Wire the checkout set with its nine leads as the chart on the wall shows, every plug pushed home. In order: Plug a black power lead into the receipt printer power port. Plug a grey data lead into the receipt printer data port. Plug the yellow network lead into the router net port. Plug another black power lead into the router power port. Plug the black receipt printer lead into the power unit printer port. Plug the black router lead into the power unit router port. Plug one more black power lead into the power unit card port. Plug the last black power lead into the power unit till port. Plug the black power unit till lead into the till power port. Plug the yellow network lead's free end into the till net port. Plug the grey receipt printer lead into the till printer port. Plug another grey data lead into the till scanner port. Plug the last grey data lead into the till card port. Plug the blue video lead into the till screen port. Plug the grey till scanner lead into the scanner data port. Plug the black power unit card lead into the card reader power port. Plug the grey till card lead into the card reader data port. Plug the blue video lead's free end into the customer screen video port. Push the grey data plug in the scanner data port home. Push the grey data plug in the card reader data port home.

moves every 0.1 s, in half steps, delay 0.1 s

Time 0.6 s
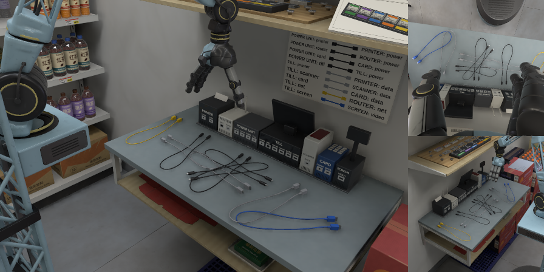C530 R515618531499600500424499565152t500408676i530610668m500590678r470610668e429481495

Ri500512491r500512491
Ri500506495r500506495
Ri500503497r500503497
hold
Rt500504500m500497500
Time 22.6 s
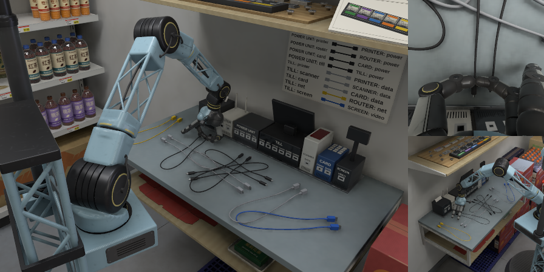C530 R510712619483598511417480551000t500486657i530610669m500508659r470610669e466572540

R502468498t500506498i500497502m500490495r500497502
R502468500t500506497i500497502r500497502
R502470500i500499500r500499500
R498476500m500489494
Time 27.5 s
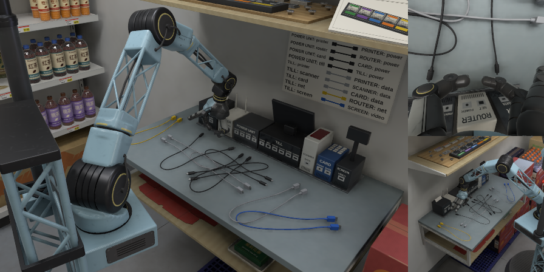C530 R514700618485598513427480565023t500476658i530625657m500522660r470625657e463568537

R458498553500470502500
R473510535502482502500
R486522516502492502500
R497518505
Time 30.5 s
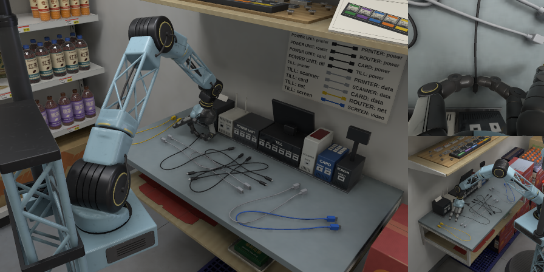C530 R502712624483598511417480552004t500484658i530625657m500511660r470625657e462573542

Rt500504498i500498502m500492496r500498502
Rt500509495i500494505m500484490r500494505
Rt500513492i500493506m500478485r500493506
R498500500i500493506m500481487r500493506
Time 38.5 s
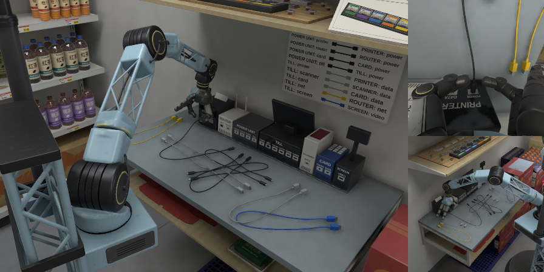C530 R500699647488599507427486567023t500476658i530619662m500522660r470624658e455584552

R500454488500498500500
R492454485501490496500i500505496
R478460479502478489500
R459488472504466485500t500501500
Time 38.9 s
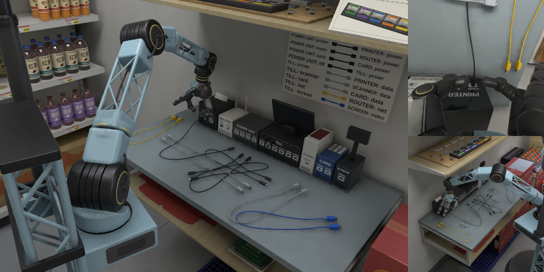C530 R498691645489599508423487563024t500475658i530623659m500522660r470625657e453578548

R444514466505458483500e449456474
R435528462505456483500
R435528460506456485500
R439526459506456487500
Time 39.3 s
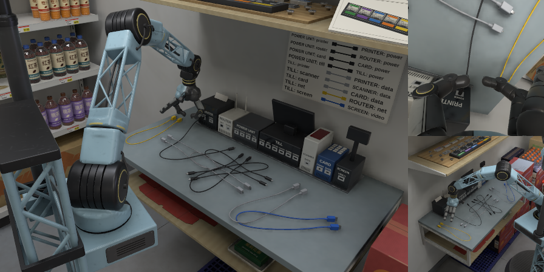C530 R486694637499599510407495536023t500476657i530625657m500522660r470625657e444568542

R439526461508454487500
R443526463509452491500
R452522463509450492500e503472467
R465514469508448497500e518476471
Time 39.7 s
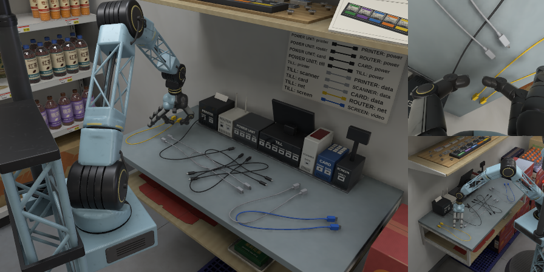C530 R474699629502599517400502501023t500476657i530625657m500522660r470625657e440560534

R470506475506448499500
R481496481500448502500
R485492484497448505500
R488494490495452505500
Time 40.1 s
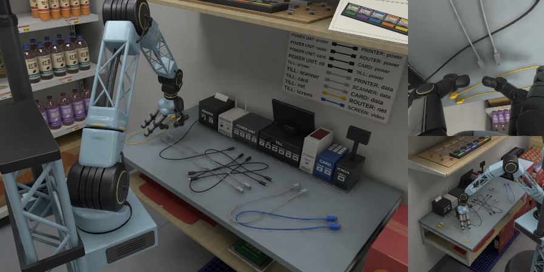C530 R468700624496598519407504462023t500476657i530625657m500522660r470625657e446556528

R492502491494460503500
R495514497496474503500
R498522498498486502500
R500516498
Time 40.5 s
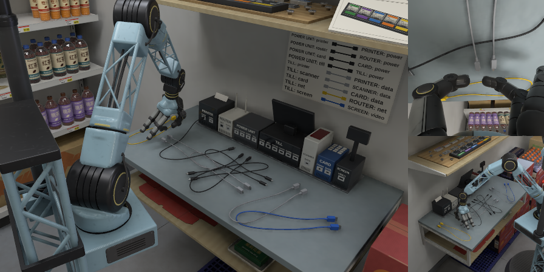C530 R466702623490598515420501440023t500476657i530625657m500522660r470625657e453557528

R502504498
hold
R500498500
R498500500
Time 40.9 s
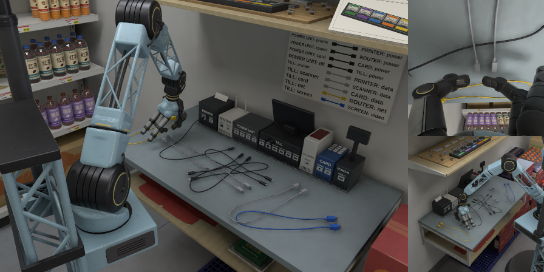C530 R467703622489598514421500439023t500476657i530625657m500522660r470625657e455558529

hold
hold
R498500500
hold
hold
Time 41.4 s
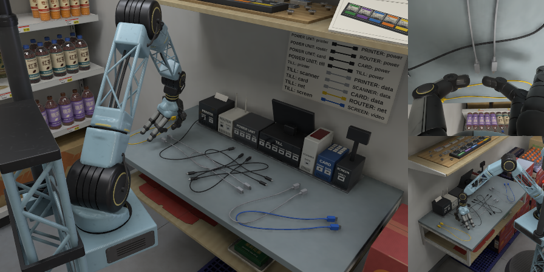C530 R466703623489598514421500439023t500476657i530625657m500522660r470625657e454558529

hold
R507504493500498500500e498500500
R516512483
R522520476500496500500
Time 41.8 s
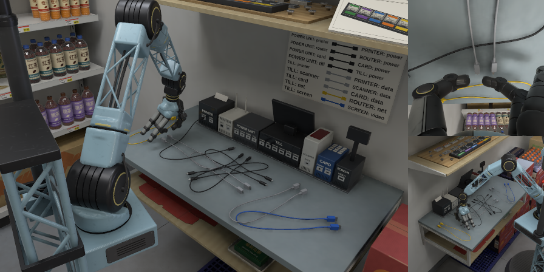C530 R467704622489598514421500438023t500476657i530625657m500522660r470625657e454558529

R526526474500494500500
R519532481498490500500
R509534491498486500500
R502528498500488498500e526516508
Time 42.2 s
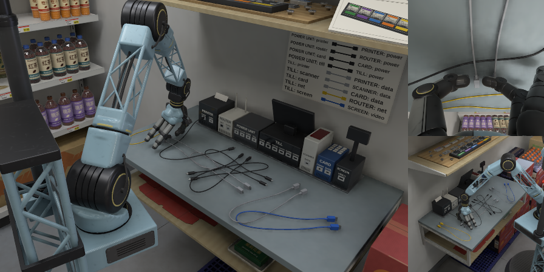C530 R471710617488598513425500434023t500476657i530625657m500522660r470625657e459559529

R498516500500492500500e523512504
R498506500500496500500e512506502
Rm500500501
hold
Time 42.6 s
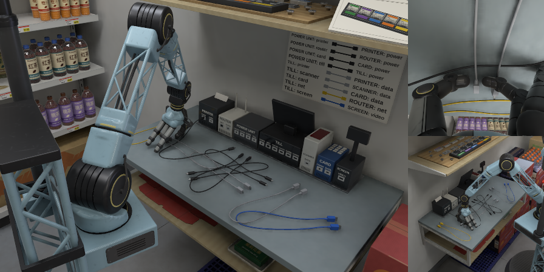C530 R471713617488599512429500430023t500476657i530625657m500522659r470625657e463562530

Rm500501501
Rm500501501
Rt500503500m500497500
Rt500505500m500495500
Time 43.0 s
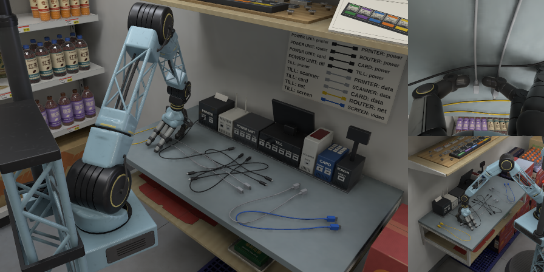C530 R471713617488599512429500430022t500476658i530625657m500522660r470625657e463562530

hold
Rt500504500m500495500
Rt500503500m500495500
Rt500503500m500495500
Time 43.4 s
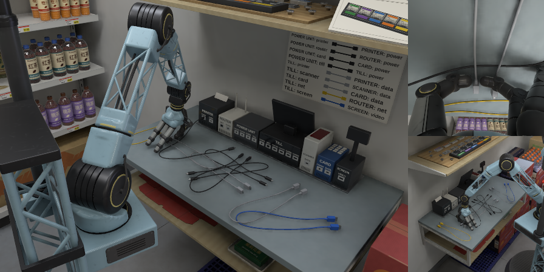C530 R471713617488599512429500430013t500481658i530625657m500517660r470625657e463562530

Rt500503500m500495500
Rt500504500m500495500
Rt500504500m500495500
Rt500504500m500495500
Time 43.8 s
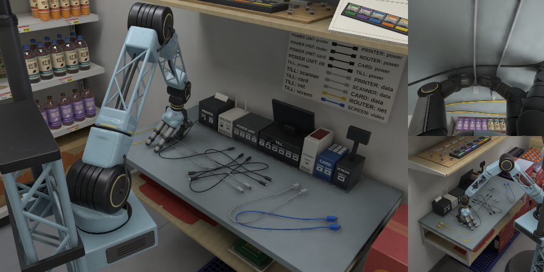C530 R471713617488599512429500430003t500484658i530625657m500511660r470625657e463562530

Rt500500499m500499500
Rt500504497i500496503m500492496r500498502
R500502500t500509494i500493506m500486491r500494505
Rt500512493i500493506m500482488r500491508
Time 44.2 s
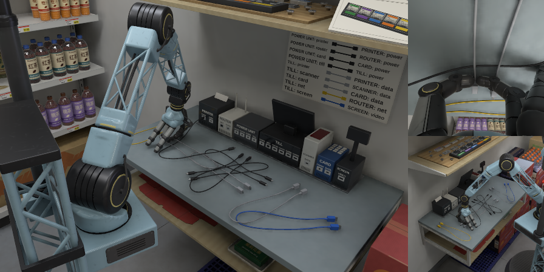C530 R471713617488599512429500430001t500485658i530624657m500509660r470624658e463562530

R500500500i500493506m500483490r500492507
R500496500i500493506r500492506
R502488502i500492506r500492506
R502478502i500492506m500483490r500494504
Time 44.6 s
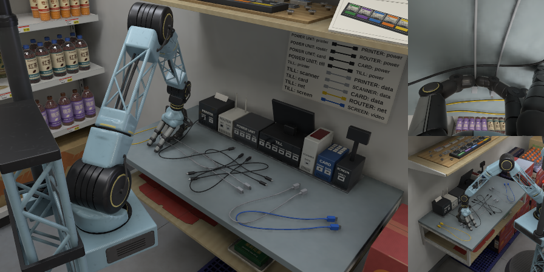C530 R471712617488599511429499430000t500486657i530621660m500508659r470612667e463562530

R500472500t500511494i500492506
R500468500i500492505
R500468500i500492505r500497502
R500472500i500492505m500484490r500496503
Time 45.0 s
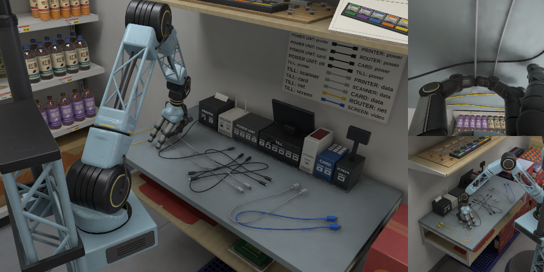C530 R471705617488599512429500430000t500486658i530609668m500508660r470608670e462558527

R500480500t500508496i500492505m500487493r500497502
Rt500506497i500493504m500491495r500503498
Rt500504498i500499501m500494497r500507495
Ri500505497r500511492
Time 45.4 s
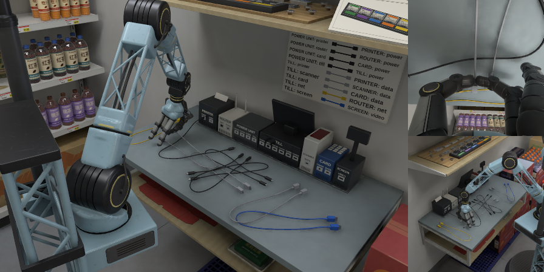C530 R471703617488599512429500430000t500486658i530602673m500508660r470605672e461557525

Ri500507496m500493496r500510493
Rt500505497m500492495
Rt500506497m500491495
R502500500m500490495
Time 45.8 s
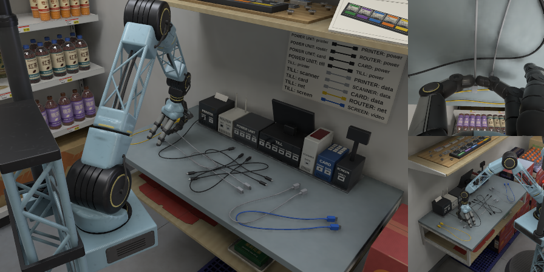C530 R471703617488599512429500430000t500486658i530608669m500509660r470614666e461557525

Rt500507496i500499500m500490494
hold
Rt500508496i500498501m500488493r500499501
Ri500498502r500498501
Rt500508495i500505497m500487492r500504497
Ri500510493
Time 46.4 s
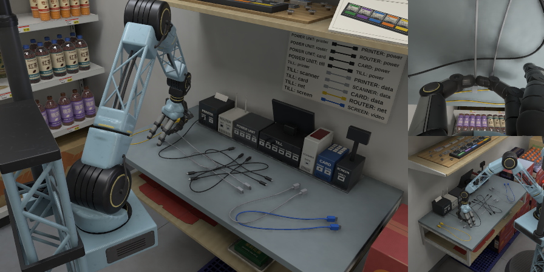C530 R471703617488599512429500430000t500486658i530607670m500509660r470614666e462557526

Ri500510493r500507495
Ri500510492r500504497
Ri500509493r500504497
Ri500507494r500504496
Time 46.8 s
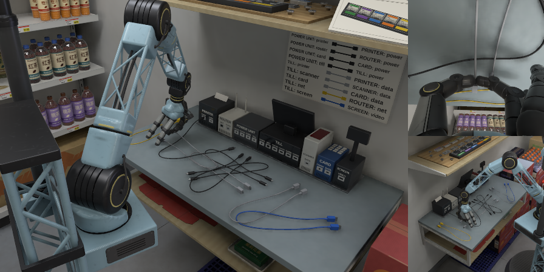C530 R471703617488599512429500430000t500486658i530618662m500508660r470621660e461557525

Rr500504497
Ri500503497r500504496
hold
hold
